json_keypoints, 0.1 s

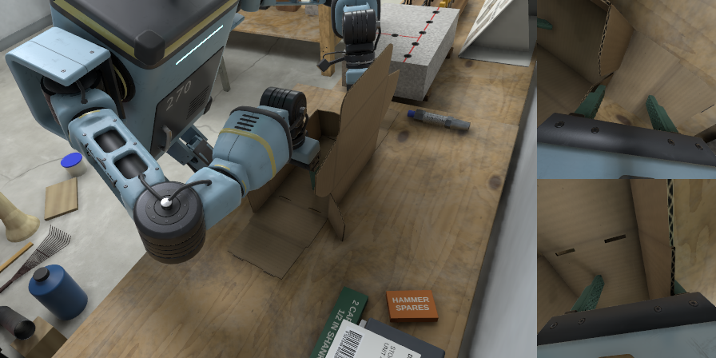R 398 -51 16, 1 11 -99, -99 12 1, 83. L 469 164 49, 16 -31 -94, -18 93 -34, 72. Base. Camera 726 -612 658, -42 58 -70, 87 47 -14
{"right": {"points": [397.3, -63.8, 135.1, 449.0, -56.7, 15.4, 346.8, -44.6, 16.2]}, "left": {"points": [450.4, 201.7, 161.3, 461.4, 206.9, 33.4, 477.5, 122.0, 64.2]}, "base": [0.0, 0.0, 0.000]}

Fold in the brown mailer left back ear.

{"right": {"points": [402.7, -65.5, 123.2, 449.6, -57.8, 1.5, 346.8, -45.6, 6.7]}, "left": {"points": [454.1, 157.4, 163.0, 481.3, 169.4, 38.0, 480.7, 81.0, 63.2]}, "base": [-0.1, -0.1, 0.000]}
